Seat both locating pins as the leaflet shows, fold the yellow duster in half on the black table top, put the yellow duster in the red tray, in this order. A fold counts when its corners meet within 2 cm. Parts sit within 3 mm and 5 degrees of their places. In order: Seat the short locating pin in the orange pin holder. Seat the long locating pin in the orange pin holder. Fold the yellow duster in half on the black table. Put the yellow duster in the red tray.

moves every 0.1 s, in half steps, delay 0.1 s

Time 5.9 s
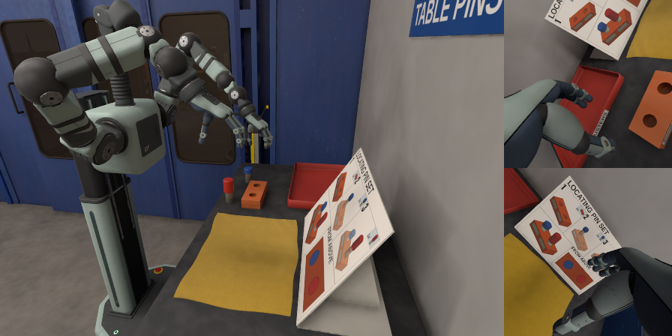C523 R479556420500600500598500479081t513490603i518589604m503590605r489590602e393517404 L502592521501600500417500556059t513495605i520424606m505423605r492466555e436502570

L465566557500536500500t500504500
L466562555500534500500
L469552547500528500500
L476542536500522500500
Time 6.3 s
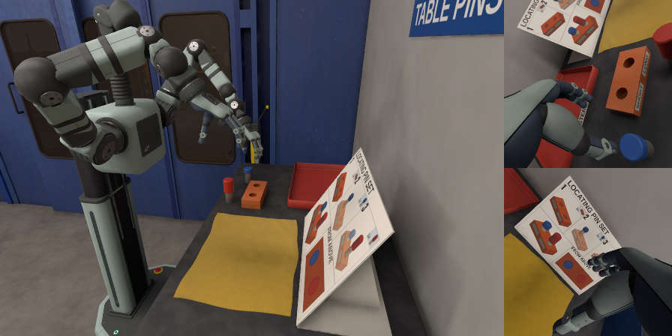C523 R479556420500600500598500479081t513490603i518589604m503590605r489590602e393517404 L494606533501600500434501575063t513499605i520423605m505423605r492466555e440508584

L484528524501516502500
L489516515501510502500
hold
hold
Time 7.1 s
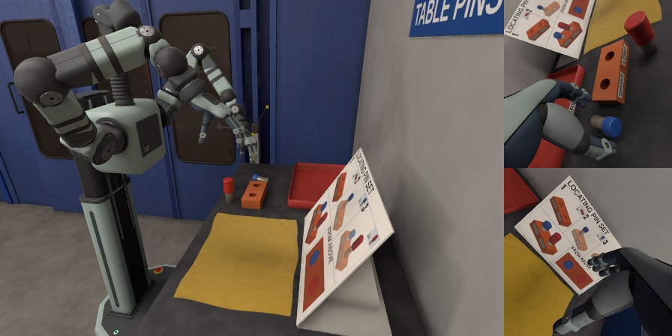C523 R479556420500600500598500479081t513490603i518589604m503590605r489590602e393517404 L491612537500600500442500581063t513499605i520423605m505423605r492466555e442512590

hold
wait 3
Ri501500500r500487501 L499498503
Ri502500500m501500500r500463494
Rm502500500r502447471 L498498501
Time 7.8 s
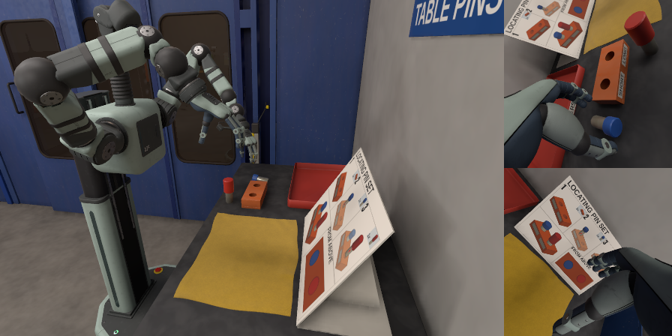C523 R479556420500600500598500479081t513490603i518589604m503590605r489588603e393517404 L491612537500600500442500581063t513499605i520423605m505423605r492466555e442512590

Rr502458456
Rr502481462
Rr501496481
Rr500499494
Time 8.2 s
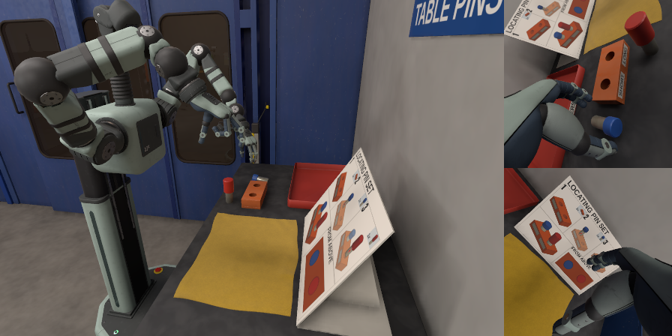C523 R479556420500600500598500479081t513490603i520589604m505590605r491534564e393517404 L491612537500600500442500581063t513499605i520423605m505423605r492466555e442512590

Rt500501500i500496501m500499500r500500496
R499502509499498498500t500504501i500493501m500496500 L499496507500496500500
R501508519497494499500t500507501i500493501m500492500 L500494517500492500500
R502518538494488496500t500508501i500495500m500490500 L504486531499486498500
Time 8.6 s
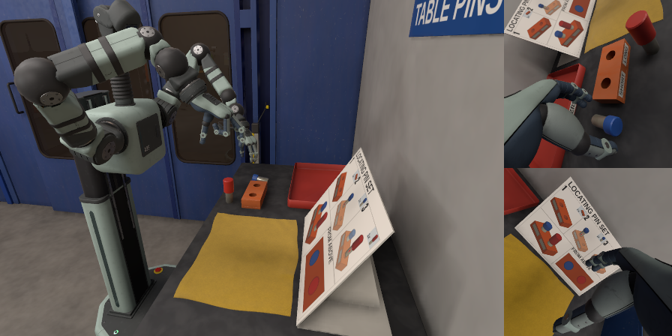C523 R479556421500600500598500480081t513492604i520583605m505587605r491534556e393517404 L492611538500600500440500580063t513499605i520423605m505423605r492466555e441512590

R505528556490482496500t500507501i500495500m500495500 L508480546499478498500
R508538574487474494500t500505500m500495500 L512474562500472500500
R511544586486470493500t500507501i500497500m500497500 L516472571500466500500
R513548592485468491500t500499500i501500500m500499500 L517470575500464500500
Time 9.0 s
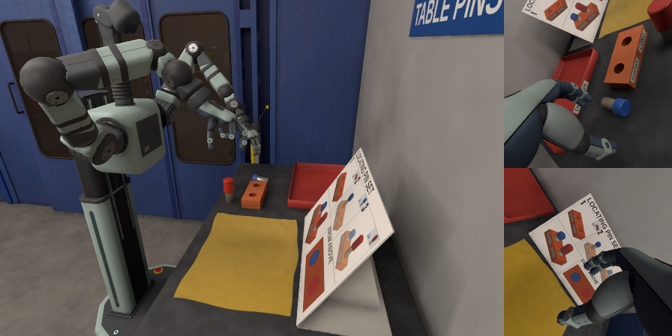C523 R481563434504600492600495496066t513500605i520578605m505579605r491534555e396516405 L494607549500600500427500569063t513499605i520423605m505423605r492466555e435510594

R514548594485468491500t499500500m500499500 L516468578500462500500
R514548594485468491500t500510500i500495500m500495500r500500499e549496526 L516468578501462502500e468470474
R511548592485468491500t500498500i500499500m500499500r500499500 L515468576501464502500e479458433
R512550588485468491500t500499500m500499500 L517466573502464499500e488462427
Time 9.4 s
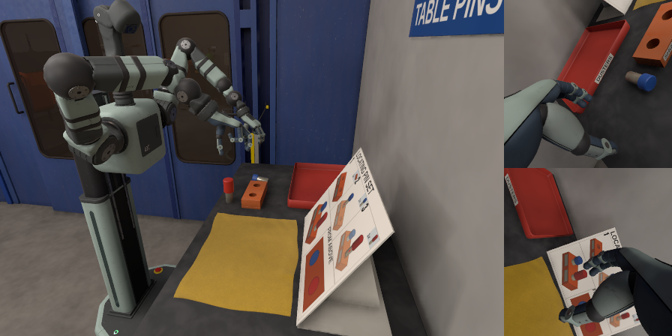C523 R485573454514598483597490521058t512505605i520575605m505576605r491534555e404515410 L497601566500600499411500546063t513499605i520423605m505423605r492466555e426506595

R512550588485468491500m500502500r500500501 L516468571502464499500e493474445
R513548592485468491500t500499499 L515468576500462500500e495484461
R513548592485468491500i500501500 L515470576500464500500e498490473
R511550592485468491500 L515472569500466500500e504494473
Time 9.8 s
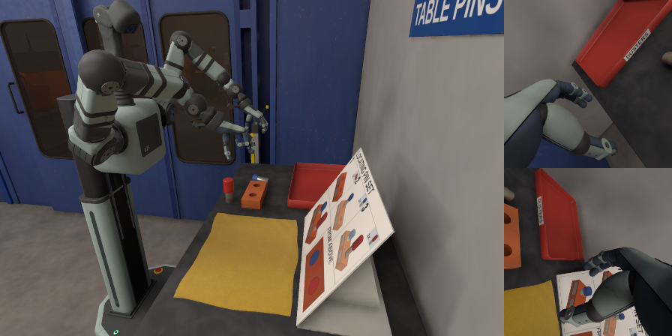C523 R487583470524595478590487541062t512502605i520576605m505577605r491534556e416514420 L500595580500600500403500524063t513499605i520423605m505423605r492466555e424500583

R512548590485468491500 L512476558500472500500e514496464
R512548588486468493500 L508482540502480499500e514498466
R512548588488468492500 L503486525502486499500e513498478
R512550590487468490500 L501492513e508500488
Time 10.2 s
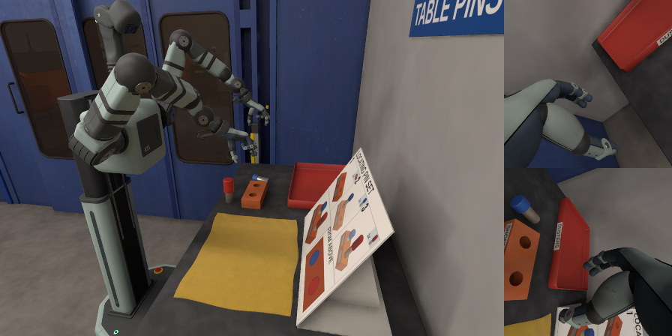C523 R491595493536590474575488565063t513501604i520577605m505577605r491534556e429516434 L503589593500600500400500502063t513499605i520423605m505423605r492466555e425499577

R512548588485468491500 Le505500496
R510548589485468491500
R512548588485468491500
R512550588485468491500
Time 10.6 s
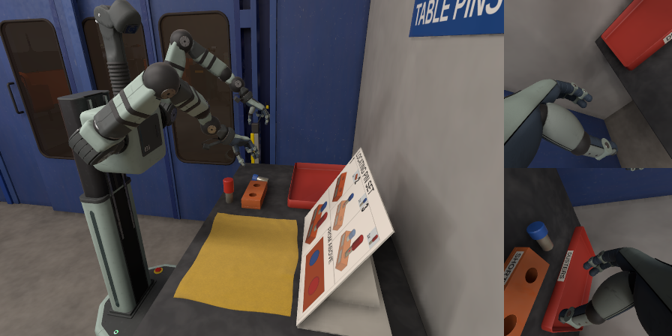C523 R494606513548584475556492582063t513501604i520577605m505577605r491534556e439523449 L504589595500600500400500500063t513499605i520423605m505423605r492466555e426498575

R511548586485468491500
R510544578488470492500
R508536568491474493500
R506524547493482494500e512532534
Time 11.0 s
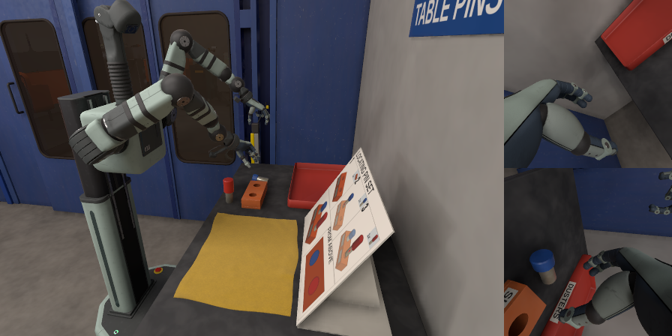C523 R497615529557579478539497592063t513501604i520577605m505577605r491534556e444531464 L504589594500600500400500500063t513499605i520423605m505423605r492466555e426498575

R503516529494488496500
R499506513
hold
R497498499
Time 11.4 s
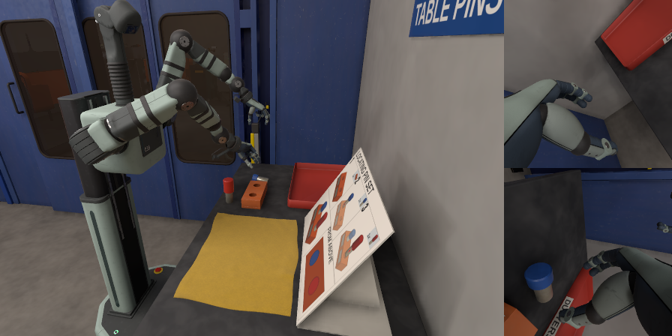C523 R498619537562576481529501596063t513501604i520577605m505577605r491534556e445535470 L504589594500600500400500500063t513499605i520423605m505423605r492466555e426499575

hold
L497498499
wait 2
R497498497 L497498497
hold
R497496497
L497498497
hold
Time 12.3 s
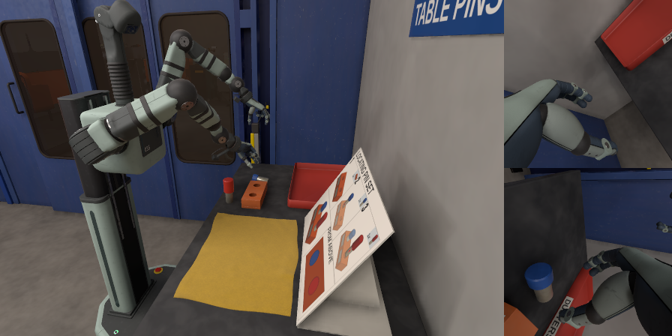C523 R498619537562576481529500596063t513501604i520577605m505577605r491534556e445535470 L504589594500600500400500500063t513499605i520423605m505423605r492466555e426498575

R497502499t500504500i500498500m500497500
R497512497t500503500i500499500m500499500e509516494
R495526498t501514500i499494500m500494499r500500498e517532489
R494542496t500502500i500499500m500498500r500500499e520544492 L497498499
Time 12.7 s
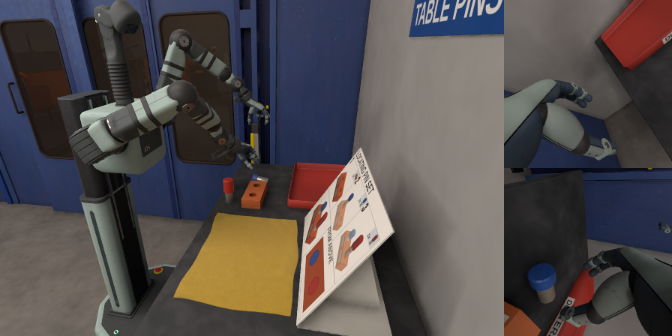C523 R497620536562576481529500596059t513504604i520576605m505575605r491534556e446536469 L503589594500600500400500500063t513499605i520423605m505423605r492466555e426498575

R494556496t500505500i500498500m500498500e519550499
R495560498t499496500r500500501e518556497
R495550498i500499500e517554493
R499536496e512544493
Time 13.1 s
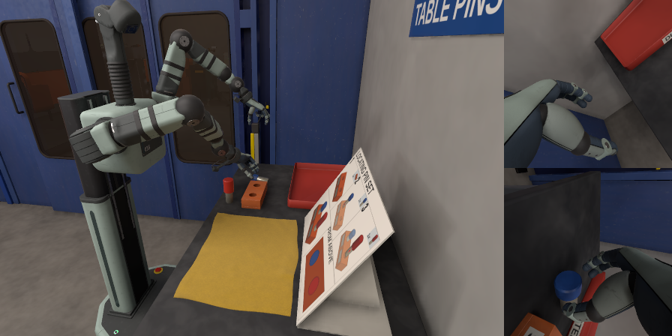C523 R497632536561577481529500596052t513508605i520574605m505573605r491534555e450546468 L504589594500600500400500500063t513499605i520423605m505423605r492466555e426498575

R499522498t500498500e508532493
R497510499e503516497
hold
hold
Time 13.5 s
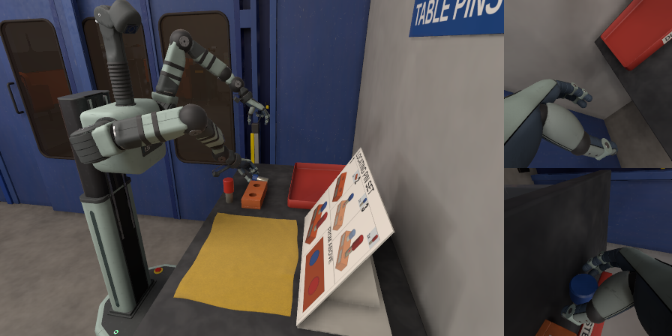C523 R497637536562576481530500596054t512506605i520573605m505573605r491534556e452553467 L504589594500600500400500500063t513499605i520423605m505423605r492466555e426498575

hold
Rt500502500i500498500m500497500
Rt500505500i500496500m500495500
Ri500496500
Rt500504500i500496500m500495500
Rt500504500i500495500m500495500
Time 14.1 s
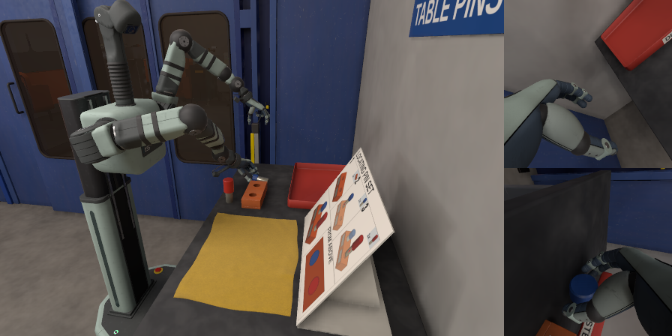C523 R497636536562576481529500596047t512509605i520570605m505569605r491534556e452553467 L504589594500600500400500500063t513499605i520423605m505423605r492466555e426498575

Rt500504500i500495500m500495500
Rt500504500i500495500m500495500
Rt500504500i500495500m500501500
Rt500499500i500495500
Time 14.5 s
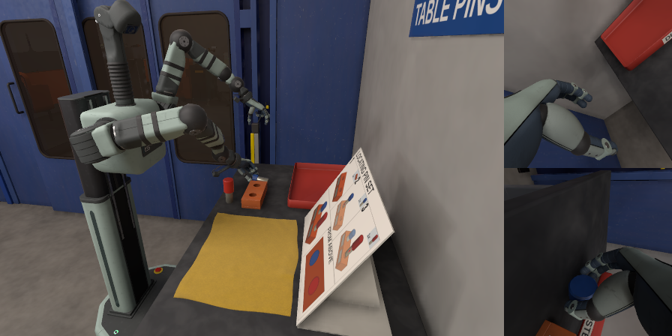C523 R497636536562576481529500596038t513513605i520564606m505563605r491534556e452553467 L503589594500600500400500500063t513499605i520423605m505423605r492466555e426498575

Ri500494500
Ri500494500
Ri500494500
Rt501511499i499495499m500495499r500500499
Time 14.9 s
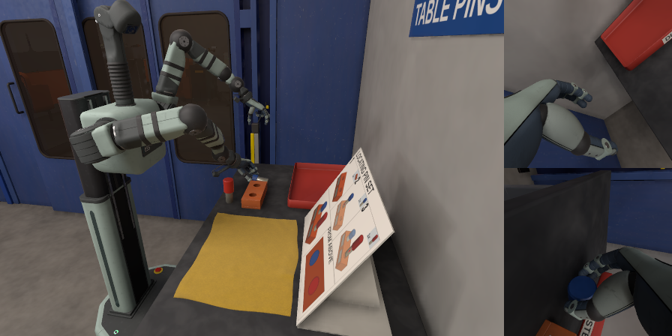C523 R497636536562576481529500596037t513512605i520558606m505566605r491534556e452553467 L504589594500600500400500500063t513499605i520423605m505423605r492466555e426498575

Rt502522496i499491497m500490498r500500497
Rt501519496i499492497m500492498
Rt501519495i499488496m500493498
R497494499t501522494i498485496m500491498r500500498
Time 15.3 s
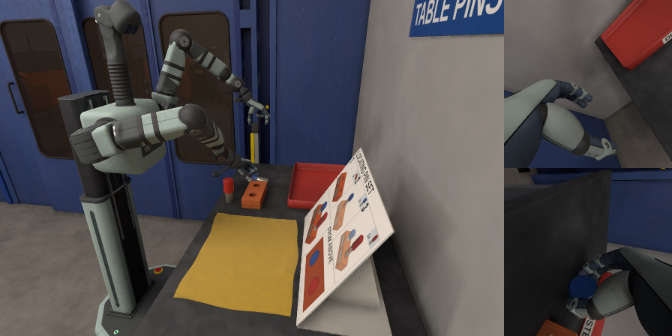C523 R497637536561576481530501596031t513516604i520558605m505562604r491534553e452553467 L504589594500600500400500500063t513499605i520423605m505423605r492466555e426498575

R498488501t502525493i498484495m500489497r500500498
R497478499t502526493i497484495r500500498
R496468500t502527492r500500498
R496464500t502529491i497484495m499488496r500500498
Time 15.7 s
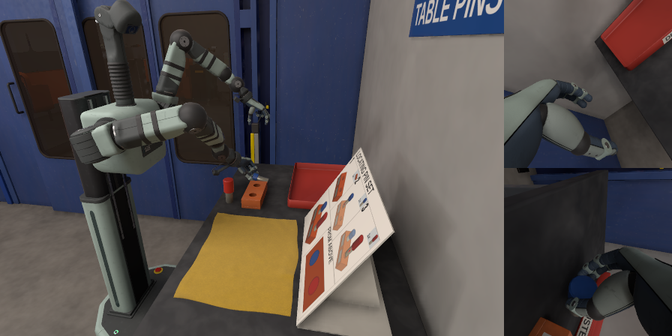C523 R497634536561577481530500596030t513516605i520557605m506561605r491534551e452551467 L504589594500600500400500500063t513499605i520423605m505423605r492466555e426498575

R496468500t503532488i498482494m499486495r500501498
R497476499t503535486i497480493m499484494r500501498
Ri497481493r500501498
hold
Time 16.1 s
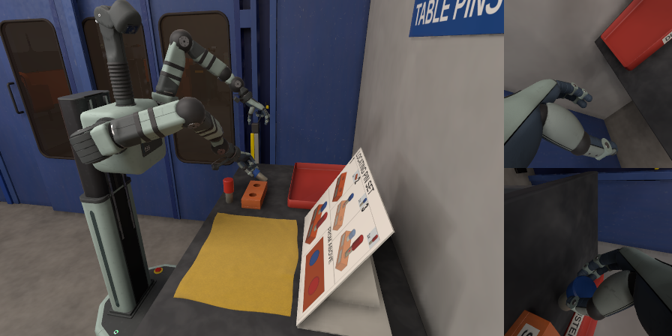C523 R497629536561577481530500596028t513518604i521556605m505561605r491535549e451547466 L503589594500600500400500500063t513499605i520423605m505423605r492466555e426498575

Rt503533487r500501499
hold
R497492499
R497482497
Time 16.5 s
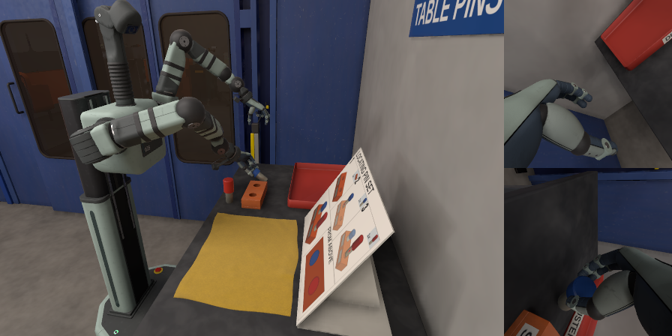C523 R497629536561577481530500596028t514518604i520557605m504561605r491536547e451547466 L504589594500600500400500500063t513499605i520423605m505423605r492466555e426498575

R497466497
R496442500
R497420497500500500500e488460481
R497402493502500506500t501533486m500484493
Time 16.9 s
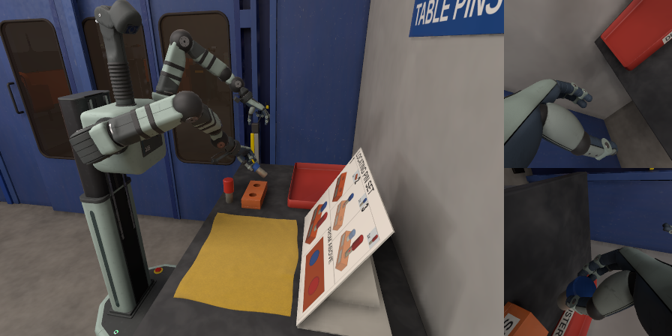C523 R497620536561577481529500596028t514518604i520557605m504561605r491536547e449543465 L504589594500600500400500500063t513499605i520423605m505423605r492466555e426498575

R498402486505500513500
R501420476507500523500
R502442467511500532500
R505460464512500534500
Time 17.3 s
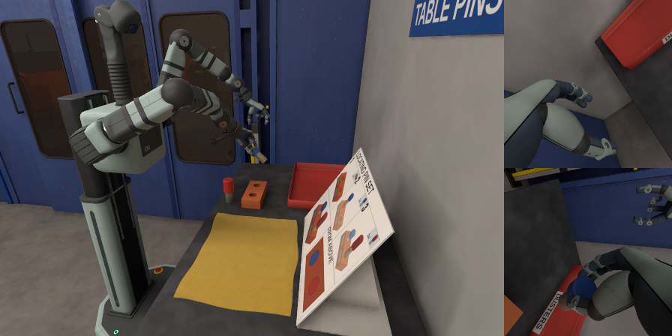C523 R497603532551585484529501596028t513518604i520556605m504561605r491536547e446533457 L503589594500600500400500500063t513499605i520423605m505423605r492466555e426498575

R505470465512500534500
R504478466512500534500
R502482467512500534500
R503484464512500534500
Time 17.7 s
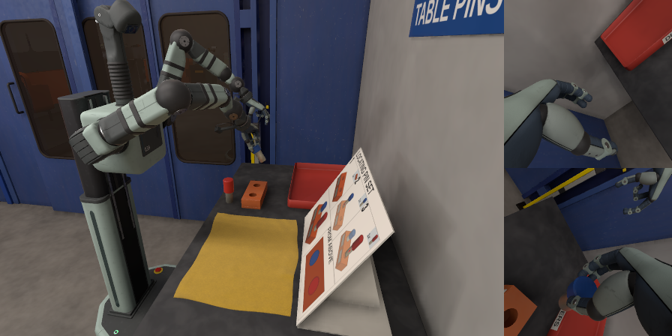C523 R498598526530595491529500596028t513518604i520556605m504561605r491536547e445533448 L504589594500600500400500500063t513499605i520423605m505423605r492466555e426498575

R505486464512500534500
R503492464512500534500
R505498465512500534500
R504506466512500534500
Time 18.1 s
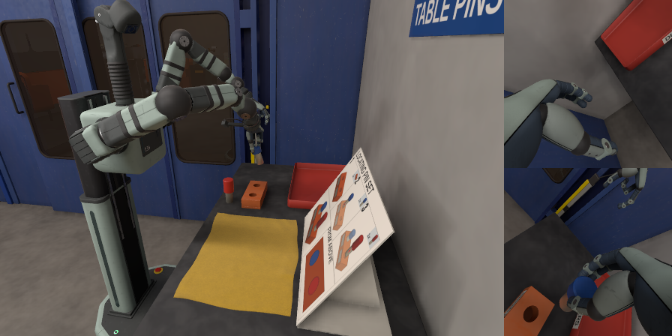C523 R498597518501600500529500596028t512518604i520556605m504561605r491536547e446536444 L504589594500600500400500500063t513499605i520423605m505423605r492466555e426498575

R503522469511500532500t502533488i498482494m501483493
R502544478507500523500
R501554487503500514500e517546504
R498542494
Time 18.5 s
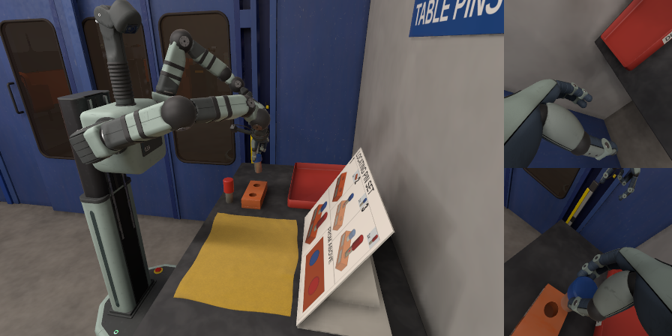C523 R499604513480598506529500596028t510518604i521555605m506561605r491536547e448543443 L504589594500600500400500500063t513499605i520423605m505423605r492466555e426498575

R497524497t505534487
hold
Rt507534487i496485495
hold
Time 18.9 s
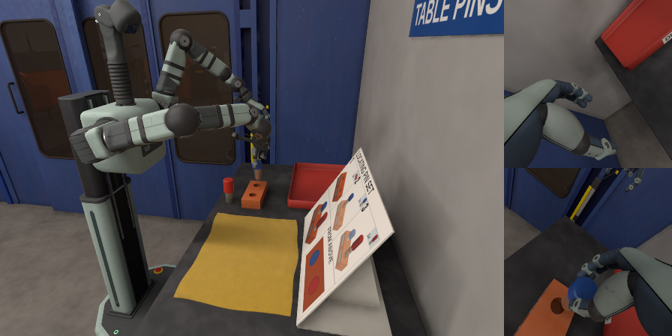C523 R499609513479597506529500596028t509517604i521554605m507561605r491536547e450548443 L504589594500600500400500500063t513499605i520423605m505423605r492466555e426498575

Rt508534486i497484494
R497498499
R497504499499500503500
R496512500499500507500
